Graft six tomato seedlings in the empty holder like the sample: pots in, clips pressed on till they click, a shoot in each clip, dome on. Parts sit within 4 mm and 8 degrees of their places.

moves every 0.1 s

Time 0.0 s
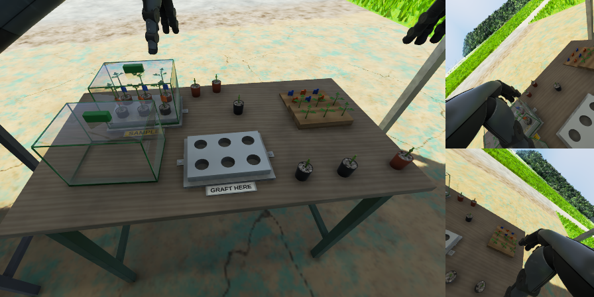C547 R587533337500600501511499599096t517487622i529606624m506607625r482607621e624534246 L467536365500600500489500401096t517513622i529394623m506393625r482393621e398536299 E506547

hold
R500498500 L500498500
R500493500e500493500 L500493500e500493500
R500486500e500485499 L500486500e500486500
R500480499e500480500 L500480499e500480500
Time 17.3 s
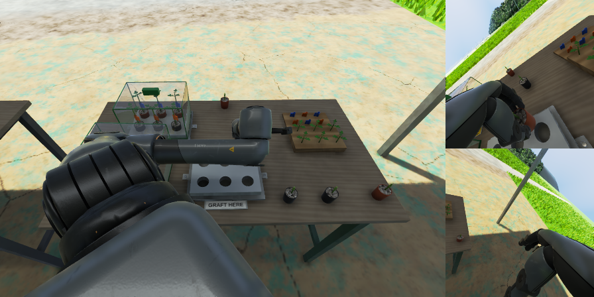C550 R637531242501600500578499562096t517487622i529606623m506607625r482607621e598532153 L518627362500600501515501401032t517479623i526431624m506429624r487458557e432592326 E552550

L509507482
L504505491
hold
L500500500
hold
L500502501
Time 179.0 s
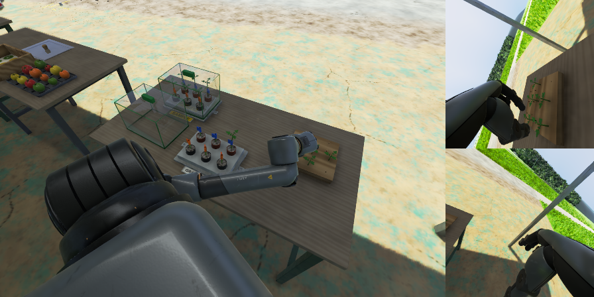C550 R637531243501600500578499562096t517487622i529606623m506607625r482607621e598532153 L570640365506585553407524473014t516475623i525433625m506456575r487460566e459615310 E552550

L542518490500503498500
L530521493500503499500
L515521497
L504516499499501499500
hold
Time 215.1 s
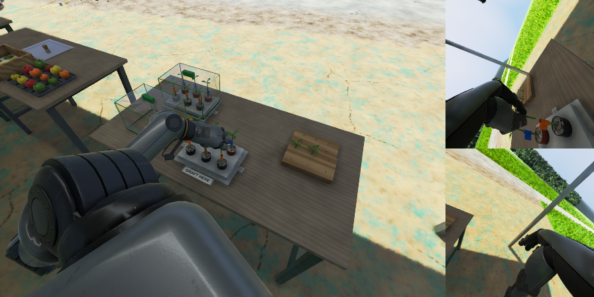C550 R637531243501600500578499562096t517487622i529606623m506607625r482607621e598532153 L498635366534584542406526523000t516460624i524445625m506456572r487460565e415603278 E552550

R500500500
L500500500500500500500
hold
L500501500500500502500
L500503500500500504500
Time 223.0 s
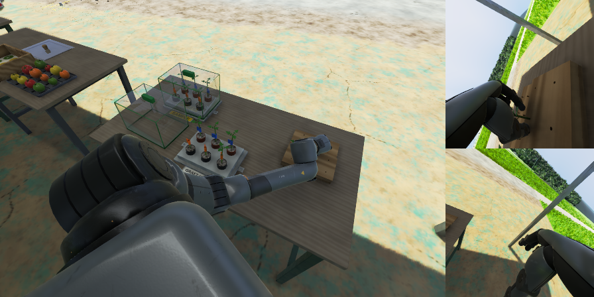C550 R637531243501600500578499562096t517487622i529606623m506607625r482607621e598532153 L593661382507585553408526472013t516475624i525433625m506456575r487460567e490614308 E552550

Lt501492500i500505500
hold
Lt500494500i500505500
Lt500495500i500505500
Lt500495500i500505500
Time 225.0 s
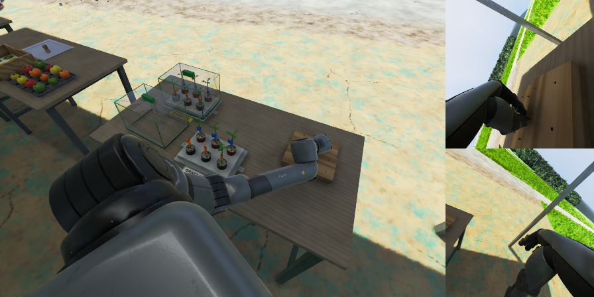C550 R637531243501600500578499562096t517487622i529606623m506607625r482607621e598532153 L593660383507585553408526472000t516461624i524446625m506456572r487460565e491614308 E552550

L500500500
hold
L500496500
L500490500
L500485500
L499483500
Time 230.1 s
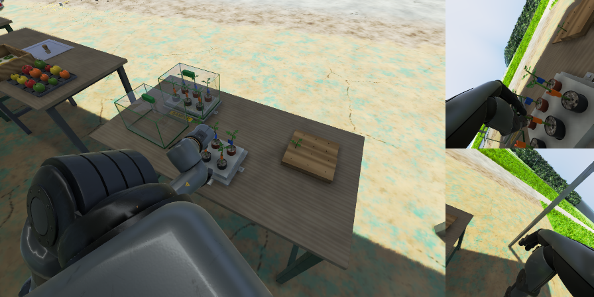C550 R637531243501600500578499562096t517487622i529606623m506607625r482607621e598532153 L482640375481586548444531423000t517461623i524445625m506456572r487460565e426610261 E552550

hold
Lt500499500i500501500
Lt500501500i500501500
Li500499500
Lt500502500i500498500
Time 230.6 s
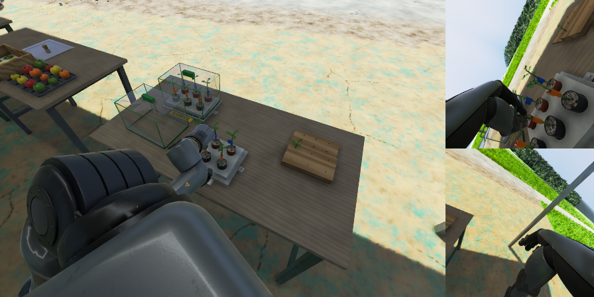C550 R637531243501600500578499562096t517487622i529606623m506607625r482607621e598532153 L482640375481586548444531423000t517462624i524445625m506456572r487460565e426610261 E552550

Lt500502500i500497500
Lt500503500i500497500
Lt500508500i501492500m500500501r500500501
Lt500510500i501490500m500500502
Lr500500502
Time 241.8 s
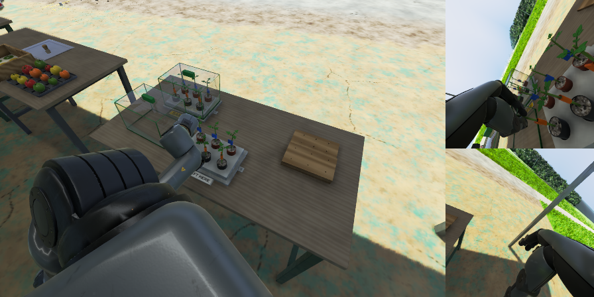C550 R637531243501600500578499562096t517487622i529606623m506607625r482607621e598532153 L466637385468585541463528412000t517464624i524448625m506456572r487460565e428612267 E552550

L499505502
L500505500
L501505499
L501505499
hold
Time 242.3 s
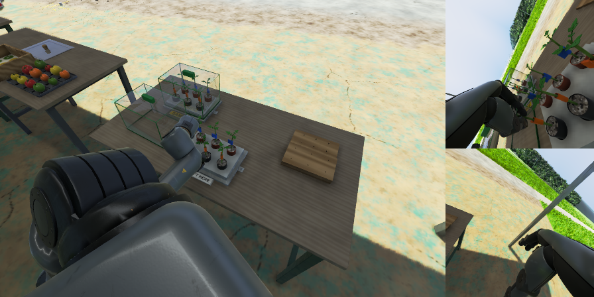C550 R637531243501600500578499562096t517487622i529606623m506607625r482607621e598532153 L466640385468585541463529412000t517464624i524448625m506456572r487460565e429612266 E552550

hold
hold
Lt500499500i500501500
Lt500501500i500501500
Li500499500
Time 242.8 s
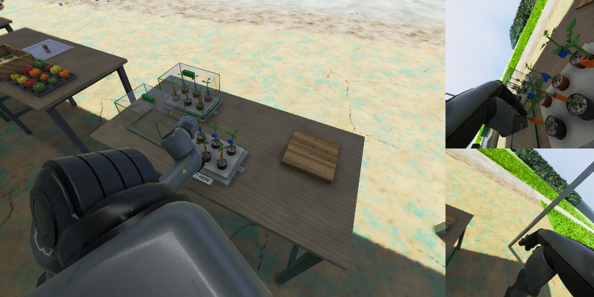C550 R637531243501600500578499562096t517487622i529606623m506607625r482607621e598532153 L466640385468585541463529412000t517464624i524447625m506456572r487460565e429612266 E552550

Lt500502500i500498500
Lt500502500i500497500
Lt500503500i500496500
Lt500508500i501490500m500500501r500500501
Lt500509500i501488500m500500502
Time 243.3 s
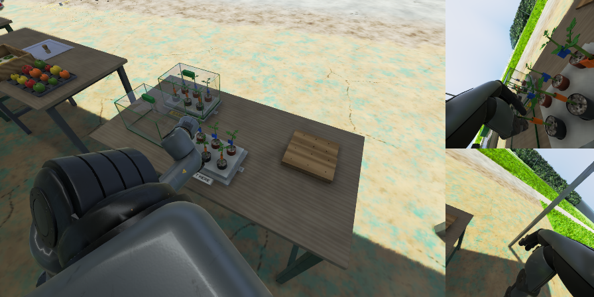C550 R637531243501600500578499562096t517487622i529606623m506607625r482607621e598532153 L466640385468585541463528412002t516468624i524443625m506456572r487460565e429612266 E552550

Lt500507500
Lm500500502r500500501
hold
hold
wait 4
L501497499
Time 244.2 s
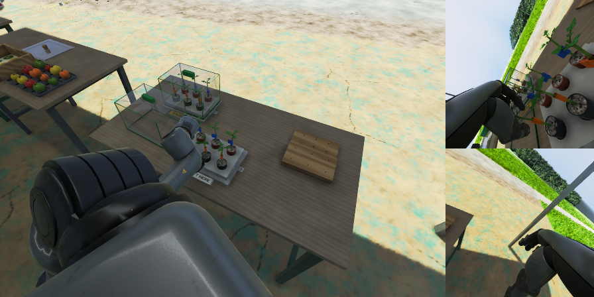C550 R637531243501600500578499562096t517487622i529606623m506607625r482607621e598532153 L466640385468585541463528412014t516475624i525433625m506456575r487460566e429612266 E552550

L503492496
L505487493
L506484492
L506482492
L505480494
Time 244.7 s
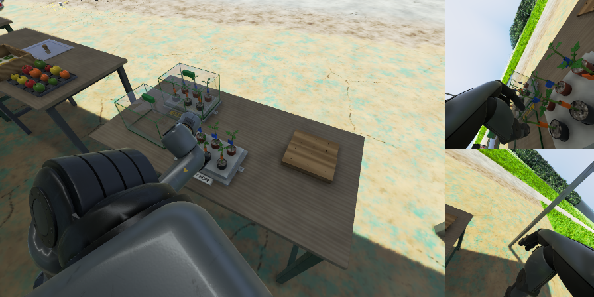C550 R637531243501600500578499562096t517487622i529606623m506607625r482607621e598532153 L468632381468585541463529412014t516475624i525433625m506456575r487460566e428612265 E552550

L503481496
L501484499e494497505
L500489500
hold
hold
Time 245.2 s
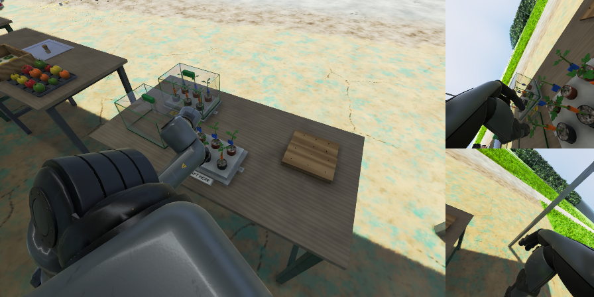C550 R637531243501600500578499562096t517487622i529606623m506607625r482607621e598532153 L469626381468585541463528412014t516475624i525433625m506456575r487460566e427611267 E552550

hold
Lt500501500i500498501m500500501
Lt500509501i501488502m500499511
Lt500522501i502475501m500490531
Lt501532499i503470499m500462546
Lt501527498i503473497m500440538
Lt501520497m500446520
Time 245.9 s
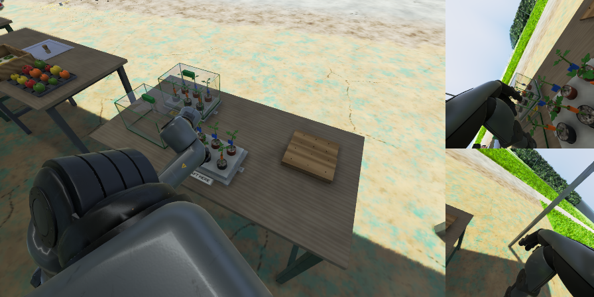C550 R637531243501600500578499562096t517487622i529606623m506607625r482607621e598532153 L469626381468585541463529412074t517503624i528402626m506425622r487460566e427611267 E552550

Li501492498m500472503
Lm500489499
hold
hold
hold
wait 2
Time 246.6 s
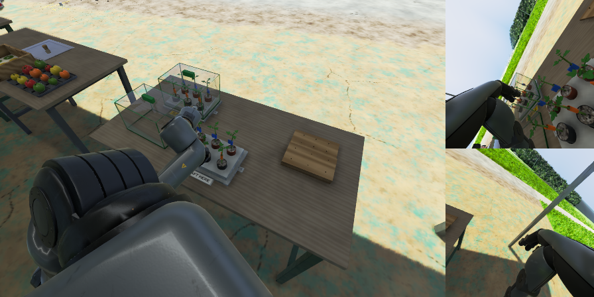C550 R637531243501600500578499562096t517487622i529606623m506607625r482607621e598532153 L469626381468585541463529412096t517513622i529394623m506393625r487460566e426611267 E552550

L495498504499501499500t500491502i500503501m500502500
L490497509498502499500t500486502i499508502m500508500
L486496514496502498500t499483501i499511501m500512500
L482495517495502497500t499488500i499512500m500512500
L479493520495503496500t500490500i499510500m500512500
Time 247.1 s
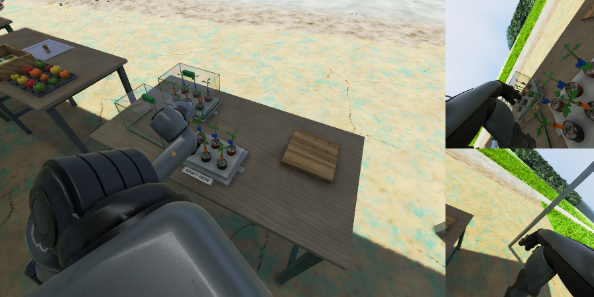C550 R637531243501600501578499562096t517487622i529606623m506607625r482607621e598532153 L464625385471588538461526411078t517498624i528404625m506402625r487460566e422608272 E552550

L477492522494503496500t500488500i499511500m500512500
L475491524493503496500i499512500m500512500
L474491525493503496500t500493500i499511500m500512500
L473491526493503496500t500497500i499511500m500512500
L473491526493503496500t500498500i500505500m500505500
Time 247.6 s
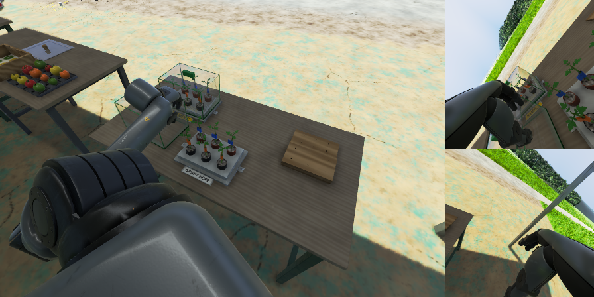C550 R637531243501600501578499562096t517487622i529606623m506607625r482607621e598532153 L450621399480594527457517411046t517484624i526422625m506422625r487460566e413600285 E552550

L474491526493504495500t500498500i500505500m500505500
L474492526493504495500t500497500m500502500
L474492526493503496500t500496500
L473491526493503496500t500499500i500502500m500501500
L473492526493504495500t500498500i500501500
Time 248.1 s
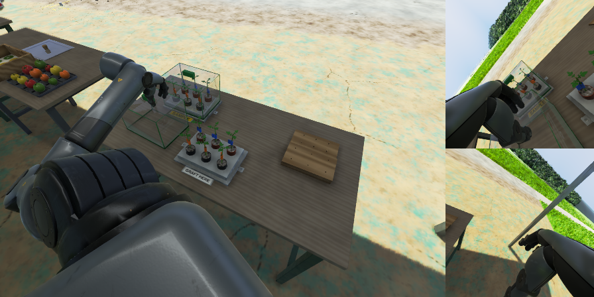C550 R637531243501600501578499562096t517487622i529606623m506607625r482607621e598532153 L438617411489598516453509412038t517481624i526427625m506427625r487460566e410590300 E552550

L474493525492504495500
L476494524493503495500i500499500
L479495522494503496500
L482498518495502497500
L485500514496502498500
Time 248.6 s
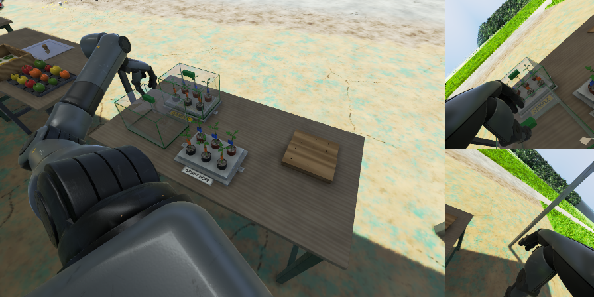C550 R637531243501600501578499562096t517487622i529606623m506607625r482607621e598532153 L425613424498600503447502415037t517480624i526427625m506427625r487460566e414580316 E552550

L488502510498501499500
L492504507
L496503503500500500500
L498501501
hold
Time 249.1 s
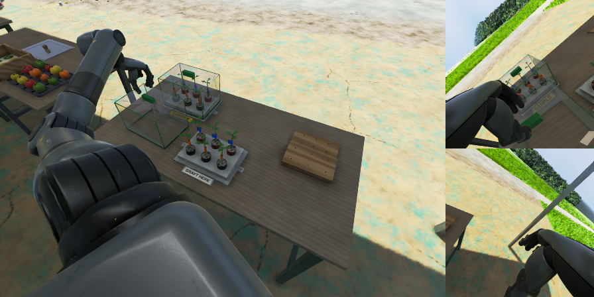C550 R637531243501600500578499562096t517487622i529606623m506607625r482607621e598532153 L421615428500600500446500416037t517480624i526427625m506427625r487460566e416577321 E552550

hold
L501509502
L501518504500499500500
L501523505
L501523504
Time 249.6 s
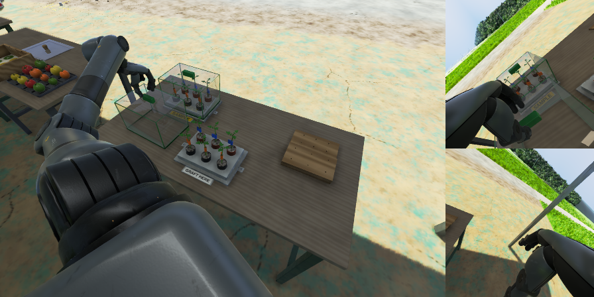C550 R637531243501600501578499562096t517487622i529606623m506607625r482607621e598532153 L421621429500600500447500415037t517480624i526427625m506427625r487460566e418579323 E552550

L501521502
L500516501
L501509500
hold
hold
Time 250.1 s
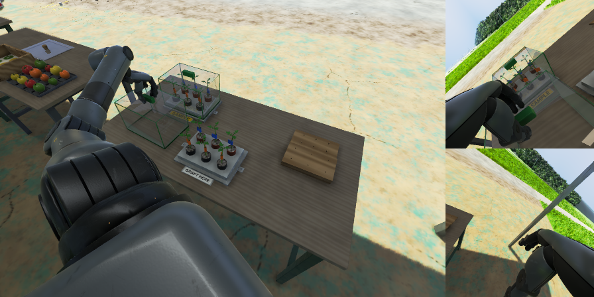C550 R637531243501600500578499562096t517487622i529606623m506607625r482607621e598532153 L421628430500600500447500415037t517480624i526427625m506427625r487460566e420581323 E552550

hold
Lt500497500i500504500m500503500
Lt500495500i499506500m500505500
Lt500495500m500505500
Lt500495500i499506500m500505500
Lt500495500i499506500m500505500
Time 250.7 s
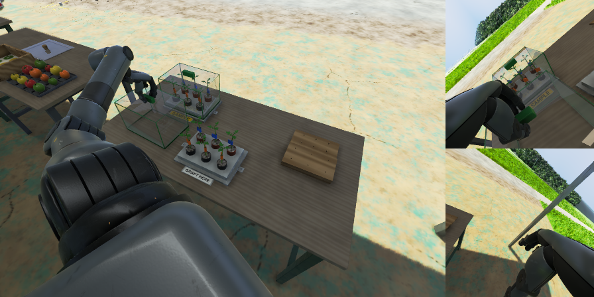C550 R637531243501600500578499562096t517487622i529606623m506607625r482607621e598532153 L421628430500600500447500415026t517475624i525433625m506433625r487460566e420581323 E552550

Lt500496500i499506500m500505500
Lt500496500i499507500m500506500
Li499507500m500506500
Lt499500500i499507500m500506500
Lt500498499i500503499m500501499
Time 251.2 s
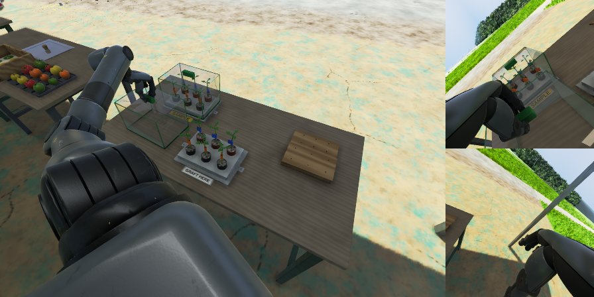C550 R637531243501600500578499562096t517487622i529606623m506607625r482607621e598532153 L421628430500600500447500415015t517472624i525441626m506440625r487460566e420581323 E552550

Lt500491498i500505498m500502498r500500499
Lt501484495i500506497m500504497r500500497
L499499500t502481494i499508496m500506497
L500492500t502482495i499509497r500500497
L500484500m500507497r500500497
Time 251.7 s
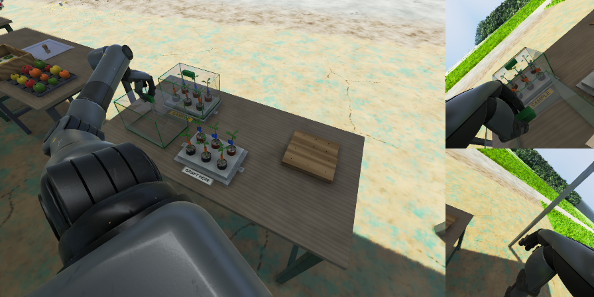C551 R637531243501600500578499562096t517487622i529606623m506607625r482607621e598532152 L421626430500600500447500415013t517470623i525440625m506440624r487460563e420581323 E552550

L500472500i499510497
L501462499t502484495r500500497
L502452499e491481501
L503449497500499500500r500500497
L509449494
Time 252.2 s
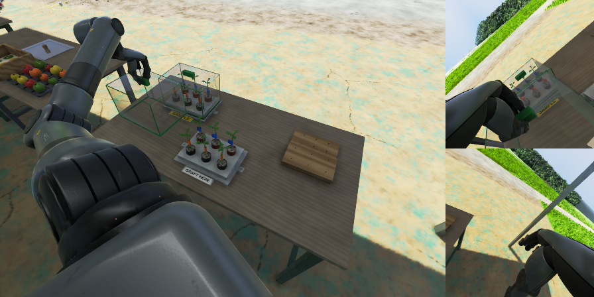C550 R637531243501600500578499562096t517487622i529606623m506607625r482607621e598532153 L422604429500600500448500415013t517470623i525441625m506440624r487460559e416574323 E552550

L516452489
L525460483r500499499
L532468478499499500500
L538478474
L541486472500499500500r500499499
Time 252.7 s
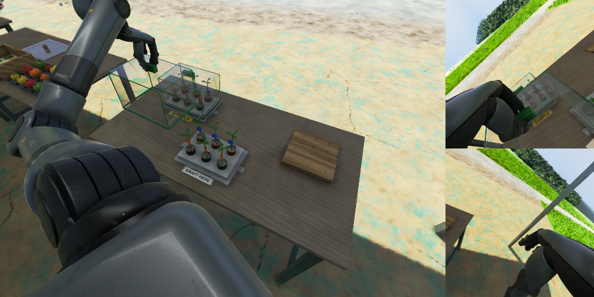C550 R637531243501600500578499562096t517487622i529606623m506607625r482607621e598532153 L438587418500600500449500414013t517470623i525441625m506440624r487459558e412573318 E552550

L543492471e494509486
L543494471e495507488
L543494471499499499500e497506492
L543495471e498505494
L544494471
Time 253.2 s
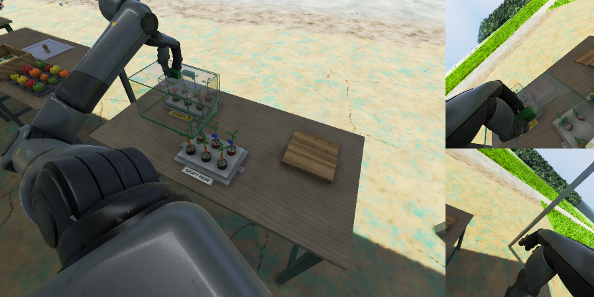C550 R637531243501600500578499562096t517487622i529606623m506607625r482607621e598532153 L459585404500600500450500413013t517470623i525441625m506440624r487458557e409577312 E552550

L543494471500500500500
L543494471500499500500
L542495471
L538497474
L532500478
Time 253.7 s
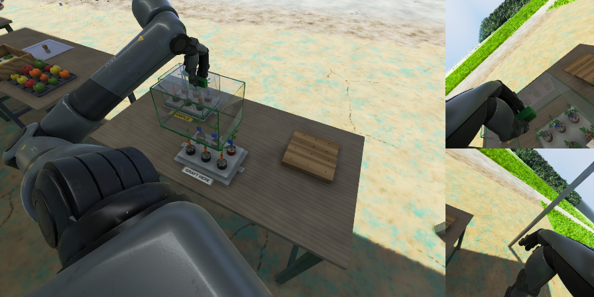C550 R637531243501600500578499562096t517487622i529606623m506607625r482607621e598532153 L483583388500600501451500413013t517470623i525441625m506440624r487458557e410577314 E552550

L523504485
L514506490499499500500
L506504495e497497499
hold
hold
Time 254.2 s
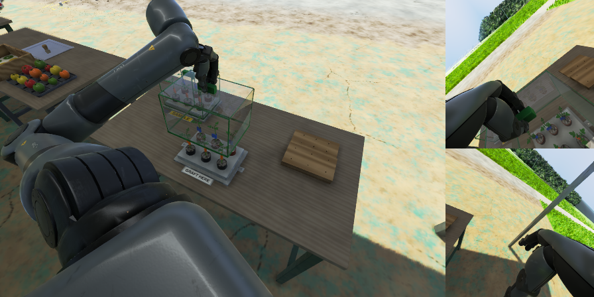C551 R637531243501600500578499562096t517487622i529606623m506607625r482607621e598532153 L488585384500600500452500412013t517470623i525441625m506440624r487458557e410576314 E552550

hold
L499506502
L499513503501501499500
L499521502
L499525501
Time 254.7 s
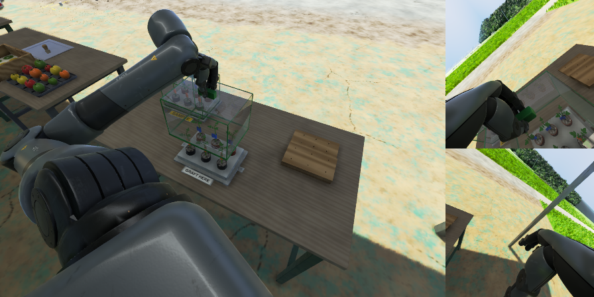C550 R637531243501600500578499562096t517487622i529606623m506607625r482607621e598532153 L488592385501600501451501413013t517470623i525441625m506440624r487458557e409578312 E552550

L499529500
L499529499
L500529499
L500530499
L500530499
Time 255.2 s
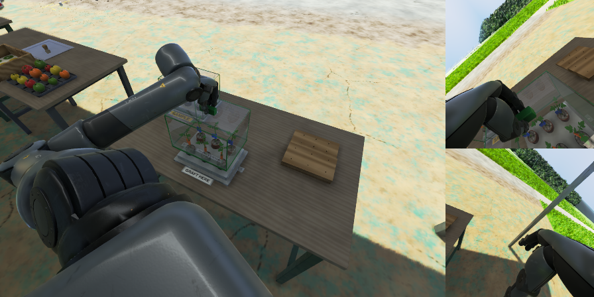C550 R637531243501600500578499562096t517487622i529606623m506607625r482607621e598532153 L488609385501600500451501413013t517470623i525441625m506440624r487458557e409582307 E552550

L500528499
L500522499e499502495
L500516499
L500508499
Lt503484495i499511496m500506498r500499500
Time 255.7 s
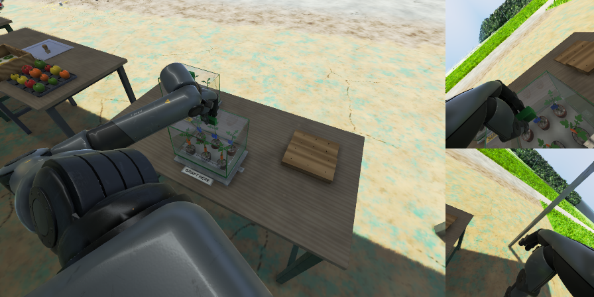C550 R637531243501600500578499562096t517487622i529606623m506607625r482607621e598532153 L488618385501600501451501413013t517470623i525441625m506440624r487458557e408585304 E552550

hold
hold
hold
L500503499501499499500
L499509498
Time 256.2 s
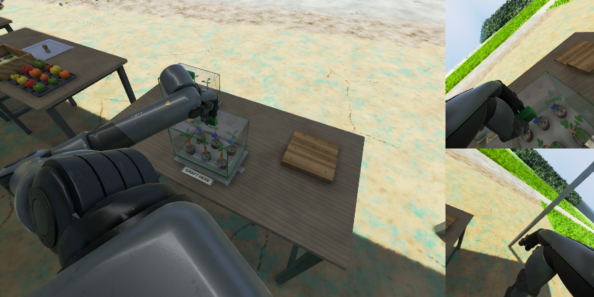C550 R637531243501600500578499562096t517487622i529606623m506607625r482607621e598532153 L488619385501600501452502412013t517470624i525441625m506440625r486457557e408585303 E552550

L499512498
L499512499
L500511500
L500510500
hold
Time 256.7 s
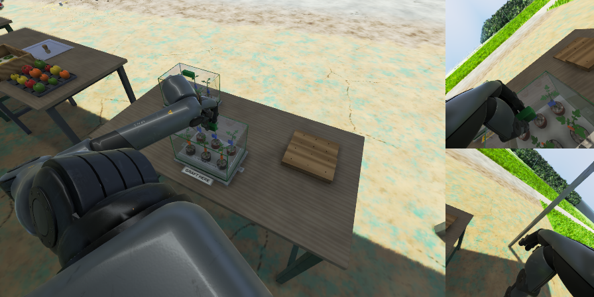C550 R637531243501600500578499562096t517487622i529606623m506607625r482607621e598532153 L488625385502600502452502412013t517470623i525441625m506440624r486457557e409587301 E552550

hold
L499502499
hold
hold
Le506512495
Le512523492
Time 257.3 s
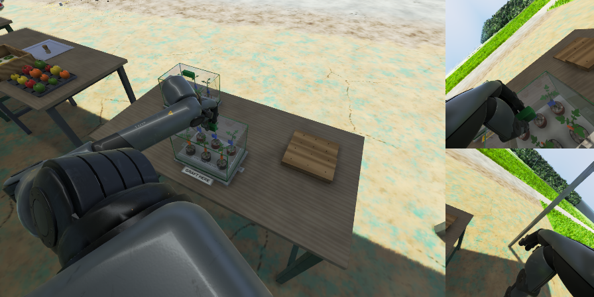C550 R637531243501600500578499562096t517487622i529606623m506607625r482607621e598532153 L487625385502600502452502412013t517470623i525441625m506440624r486457557e410589301 E552550

L500501501500500500500e516527491
Le516524492
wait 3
L500502500t501492498i500505498m500503499
Lt499500500i500501500m500501500
Lt500501500i500499500m500499500
Lt500502500i500498500m500498500
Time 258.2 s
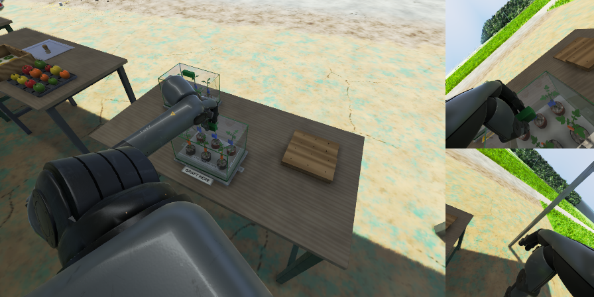C550 R637531243501600501578499562096t517487622i529606623m506607625r482607621e598532153 L488625385502600502452503412015t517472624i525440625m506440625r486457557e415598298 E552550

Lt500502500i500498500m500497500
Lt500502500i500497500m500497500
Lt500507500i501489500m500491500r500501504
Lt500508500i501488500m500489500r500502506
Lt500505500m500491500r500502507
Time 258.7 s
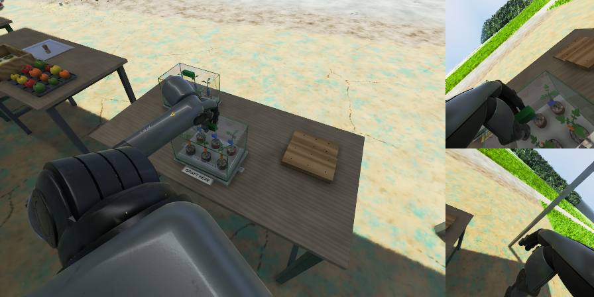C550 R637531243501600500578499562096t517487622i529606623m506607625r482607621e598532153 L487626385502600502452502412031t517478624i526430625m506431625r487458560e415598298 E552550

Li500496500r500501505
Lr500501504
Li500500499
Lr500500502
hold
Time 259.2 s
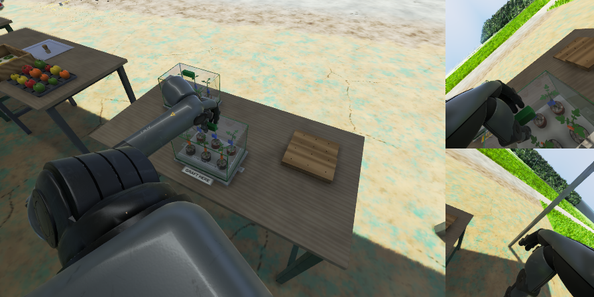C550 R637531243501600500578499562096t517487622i529606623m506607625r482607621e598532153 L487626385502600502452502412036t517480624i526427625m506427625r487460566e415598298 E552550

L500495500
L500486500
L495476502
L486469505
L474467509
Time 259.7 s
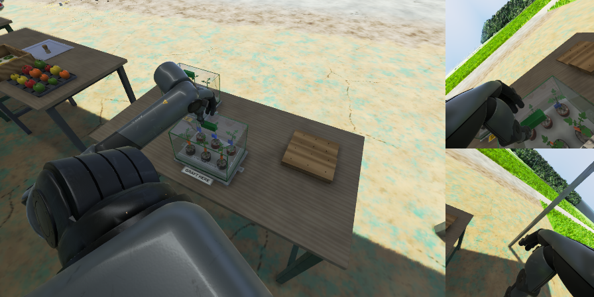C550 R637531243501600500578499562096t517487622i529606623m506607625r482607621e598532153 L483615386502600502452502412037t517480624i526427624m506427625r487460567e414595300 E552550

L464468512
L460472514
L460476514
L466484512
L477495509
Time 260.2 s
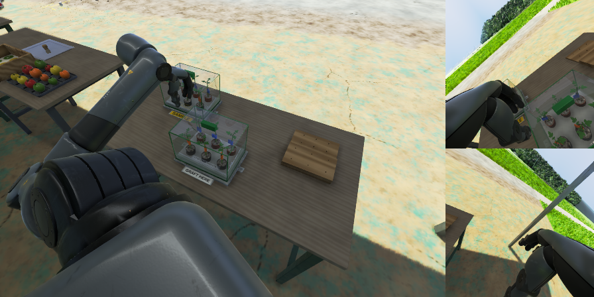C550 R637531243501600501578499562096t517487622i529606623m506607625r482607621e598532153 L464603393502600502452502412037t517480624i526427624m506427625r487460567e410591300 E552550

L487501505
hold
hold
hold
hold
